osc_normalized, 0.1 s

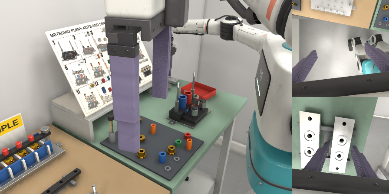R 514 -576 29, 0 0 -100, -33 -95 0, 60. L 330 320 366, 0 0 -100, 0 -100 0, 128. Base. Camera 240 609 549, 27 -84 -47, -95 -31 0

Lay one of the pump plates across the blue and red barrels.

[0.001, 0.001, -0.009, 0.000, 0.000, 0.000, 0.07, 0.000, 0.000, 0.000, 0.000, 0.000, 0.000, -1.00, 0.000, 0.000, 0.000]
